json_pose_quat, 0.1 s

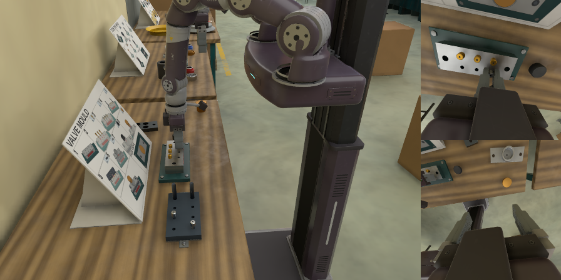R 276 -308 317, 0 0 -100, 0 -100 0, 94. L 377 -27 59, 0 0 -100, -1 -100 0, 12. Base. Camera 337 967 658, -6 -86 -51, -100 8 -2
{"right": {"position": [0.276, -0.308, 0.317], "rotation": [0.001, -1.000, 0.000, 0.001], "gripper": 0.094}, "left": {"position": [0.377, -0.027, 0.059], "rotation": [0.001, -1.000, 0.004, -0.001], "gripper": 0.012}, "base": [0.000, 0.000, 0.000]}

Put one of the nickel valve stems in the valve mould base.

{"right": {"rotation": [0.000, -1.000, 0.000, 0.001]}, "left": {"rotation": [0.001, -1.000, 0.004, 0.000], "gripper": 0.024}}
